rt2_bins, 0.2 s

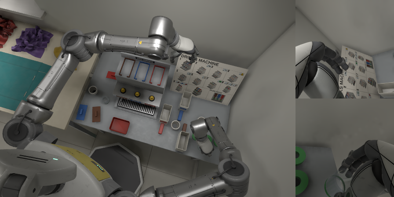R 525 -435 106, 0 0 -100, -39 -92 0, 39, tips 14 22 134, 27 78 135, 7 77 135, -11 45 62. L 715 -95 519, 0 0 -100, -65 76 0, 67, tips 12 -9 134, 26 -92 136, 7 -93 135, -11 -44 71. Base. Camera 258 -215 1271, 27 19 -94, 56 -83 0

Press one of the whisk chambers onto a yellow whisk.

0 131 154 154 127 129 146 196 128 129 128 128 128 128 128 128 128 128 128 127 128 128 128 128 128 128 91 128 128 128 128 128 128 128 128 128 128 128 128 128 128 128
